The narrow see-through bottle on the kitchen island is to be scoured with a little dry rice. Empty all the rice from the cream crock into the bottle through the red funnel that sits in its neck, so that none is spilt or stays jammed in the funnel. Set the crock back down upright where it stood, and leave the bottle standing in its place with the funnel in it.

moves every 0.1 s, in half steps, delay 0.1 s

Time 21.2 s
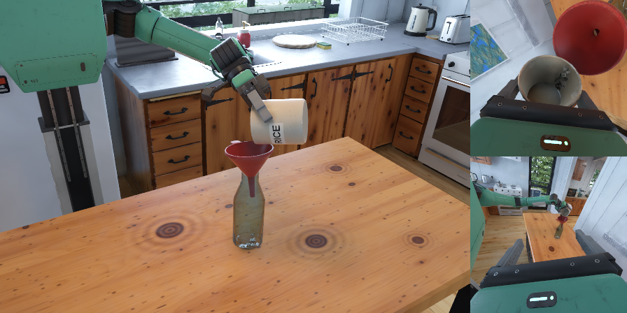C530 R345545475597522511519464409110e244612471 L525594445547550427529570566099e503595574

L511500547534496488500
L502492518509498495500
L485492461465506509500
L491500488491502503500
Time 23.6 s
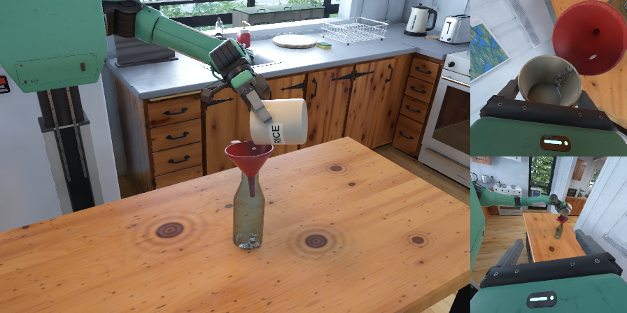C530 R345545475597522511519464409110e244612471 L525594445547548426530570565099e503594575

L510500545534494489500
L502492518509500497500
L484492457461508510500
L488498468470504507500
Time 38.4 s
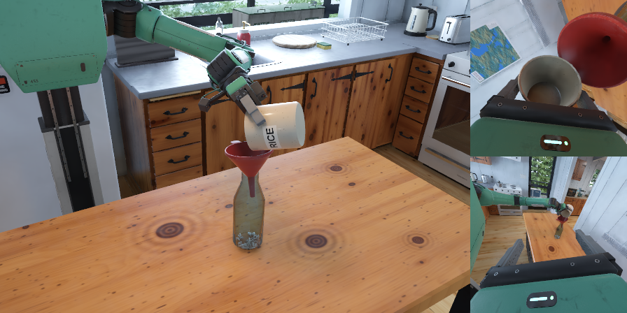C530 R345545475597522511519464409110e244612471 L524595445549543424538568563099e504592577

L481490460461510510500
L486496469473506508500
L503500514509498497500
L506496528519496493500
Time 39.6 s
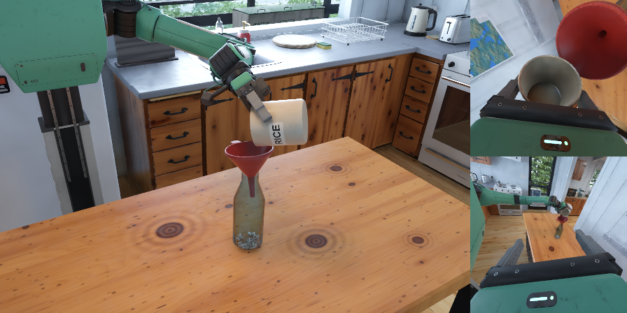C530 R345545475597522511519464409110e244612471 L526594446550546426528572564099e505590578

L509494514498478529500
L507494514496478529500
L508496516498478529500
L507496519498476530500
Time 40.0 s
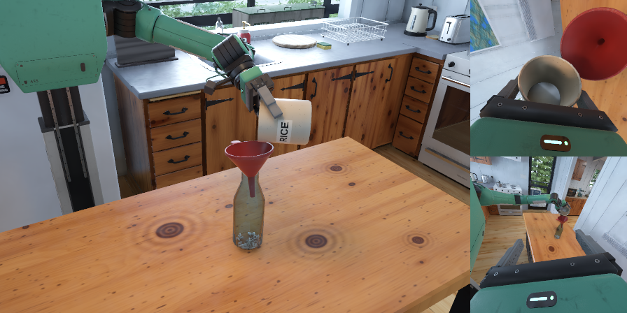C530 R345545475597522511519464409110e244612471 L528593449550556433502576565099e504590575

L505496519497476531500
L502496518497478531500
L504496518498478530500
L502496518498478530500
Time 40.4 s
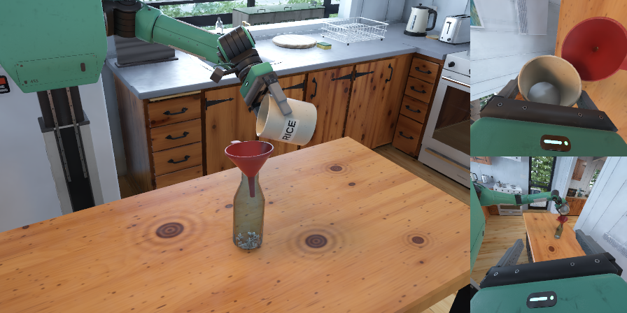C530 R345545475597522511519464409110e244612471 L530594452546566440473574562099e504590573

L501498521498476530500
L501500521498476530500
L501498519498478529500
L501498519497480527500
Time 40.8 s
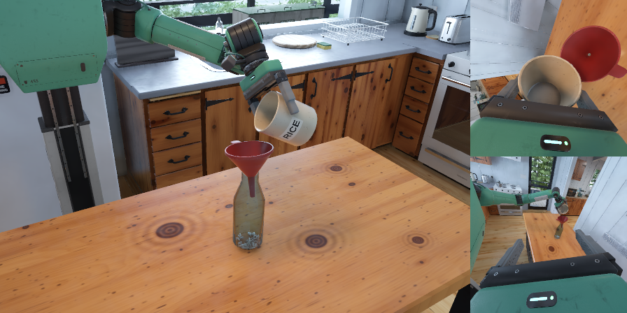C530 R345545475597522511519464409110e244612471 L530594456539575447447566554099e504589571

L499498520498482522500
L499500520500488517500
L498498518500492511500
L498498511
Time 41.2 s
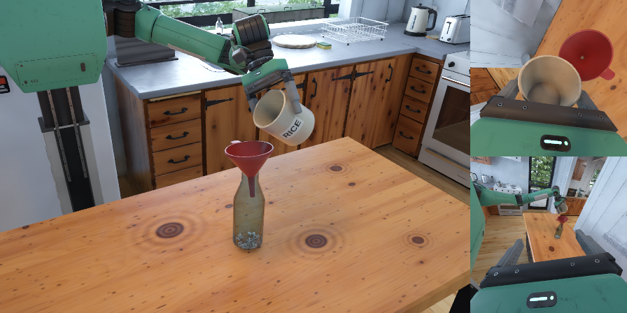C530 R345545475597522511519464409110e244612471 L531595459533580450433557547099e503589571

hold
hold
L502480506500500500500
L501464508
L493440505498498501500
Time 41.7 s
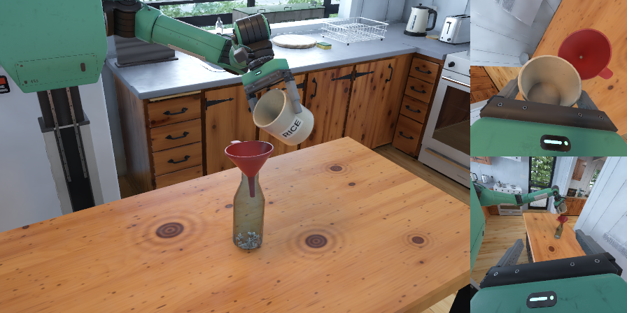C530 R345545475597522511519464409110e244612471 L531594460532581450431556545099e504589571

L476426498497498503500
L450422485494498507500
L425432470493496511500
L407450457490494514500
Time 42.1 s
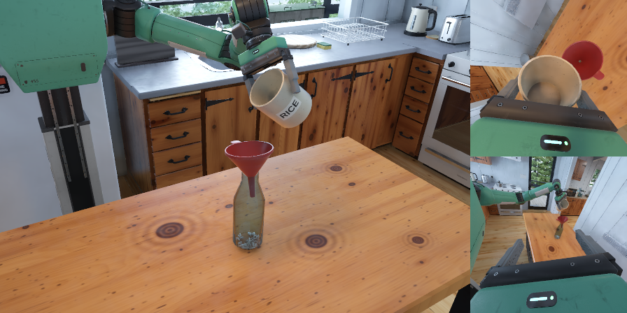C530 R345545475597522511519464409110e244612471 L528583460531580449429555544099e504584567

L399466452487492517500e473508439
L397486451485492518500
L397498453486492520500
L399510452486492520500
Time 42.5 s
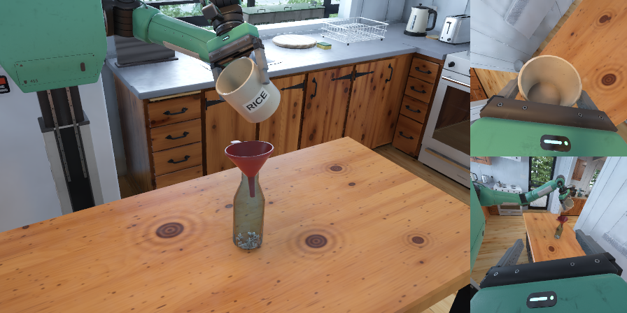C530 R345545475597522511519464409110e244612471 L506574449523579443420549535099e499584556

L399518452486492520500
L402530453486492520500
L407540456486492520500e461550463
L412548458486492520500e458556468
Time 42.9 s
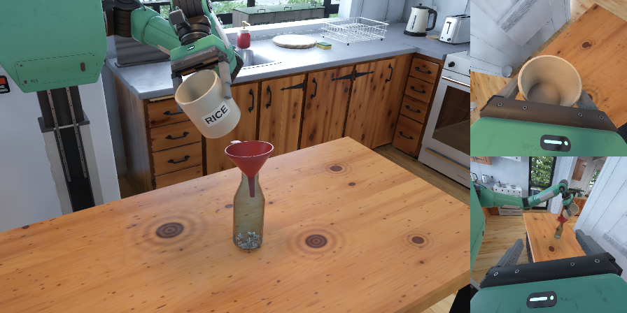C530 R345545475597522511519464409110e244612471 L486579438516576437411539525099e493591547

L417556460486492520500e457560475
L424564462486492520500
L430574466486492520500
L438582470486492520500
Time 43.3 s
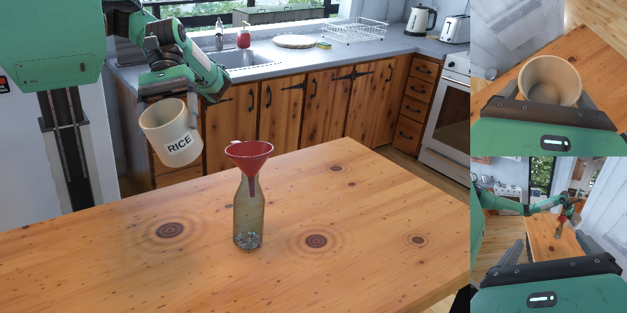C530 R345545475597522511519464409110e244612471 L468591428509571430405528516099e484603542

L445586473486492520500
L456592478486492520500
L464596483486492520500
L472600487485492518500
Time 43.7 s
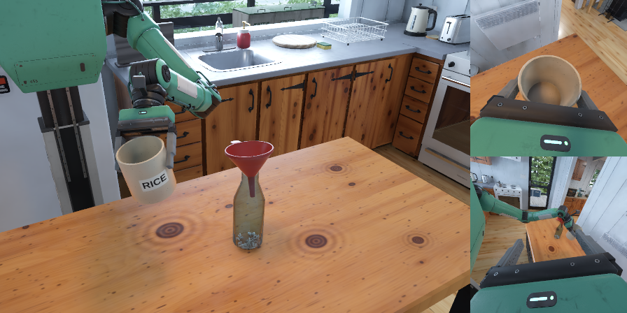C530 R345545475597522511519464409110e244612471 L457607422504565424402516509099e476617543

L479600491487494517500
L487604494490494514500
L493606498493496509500
L499604503
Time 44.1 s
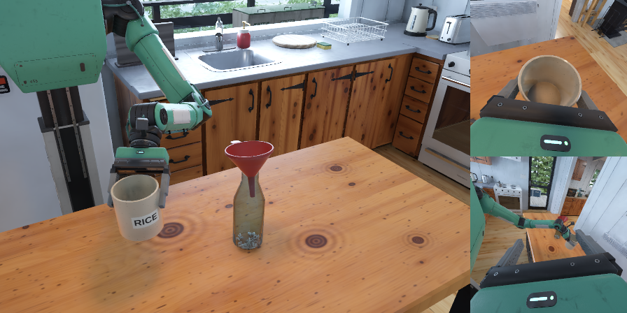C530 R345545475597522511519464409110e244612471 L451632418499558418400503503099e468630550

L504600505499498503500
L508584505
L509566507
L507546506
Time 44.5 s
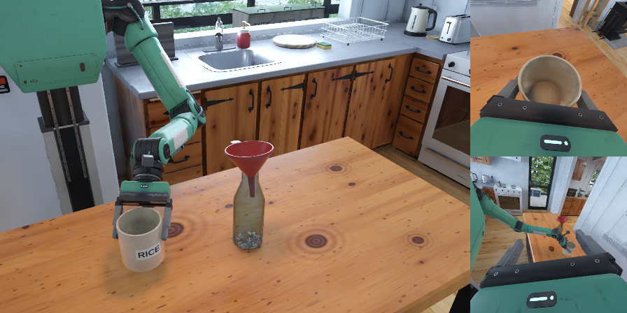C530 R345545475597522511519464409110e244612471 L451653418499556417400501502099e463637555

L505532507
L504522505
L505518507
L502510506
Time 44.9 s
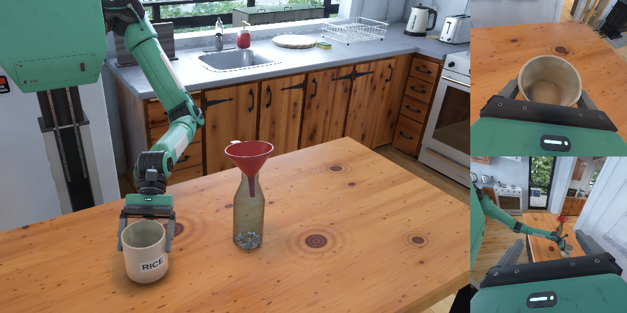C530 R345545475597522511519464409110e244612471 L453662418499556417400501502099e462639557

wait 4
L501496504
hold
hold
L503498503500500500511
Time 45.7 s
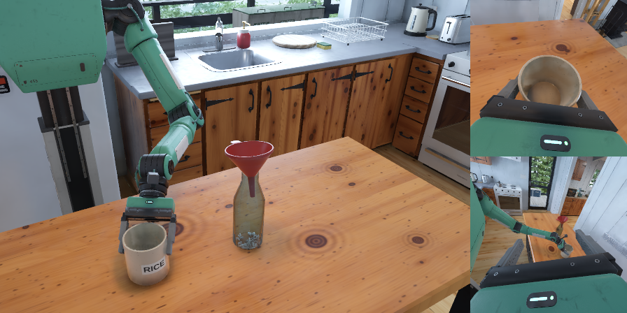C530 R345545475597522511519464409110e244612471 L453663419499556417400501502099e461640557

hold
hold
hold
L499496509
L501488519
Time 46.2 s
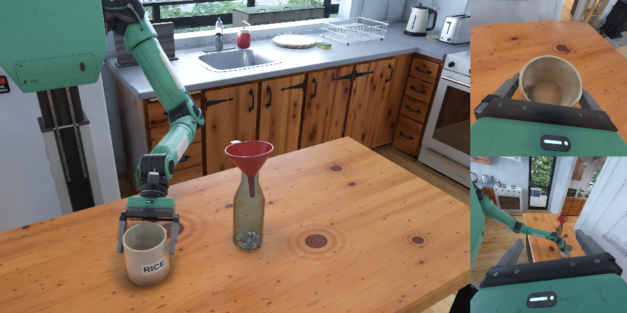C530 R345545475597522511519464409110e244612471 L453663419499556417400501502110e462639557

L502476533
L503466548
L501456561
L502446574
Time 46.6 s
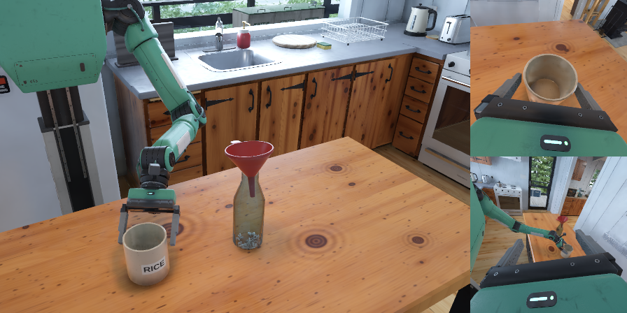C530 R345545475597521511519464409110e244612471 L453659425499556417400501502110e464640562

L502438576
L502436576
L502438570
L501446559
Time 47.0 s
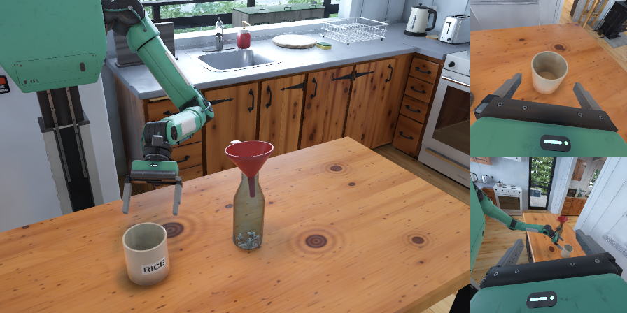C530 R345545475597521511519464409110e244612471 L454647439499556417400501502110e470640574

L501456544
L501470532
L501480519
hold
